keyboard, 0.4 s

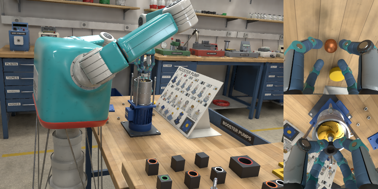R 26 209 1145, 0 100 0, -34 0 94, 15, tips 0 -15 122, 15 0 122, 0 14 123, -14 0 122. L 46 456 1604, 0 100 0, 28 0 96, 42, tips 0 28 123, 28 0 123, 0 -27 123, -27 0 123. Base. Camera 498, 2 27 96, 100 -7 0

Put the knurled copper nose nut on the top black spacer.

R> a1 f20 x15 L> f25 w1 x36 thumb 0 -16 0 index -16 0 0 middle 0 16 0 ring 16 0 0
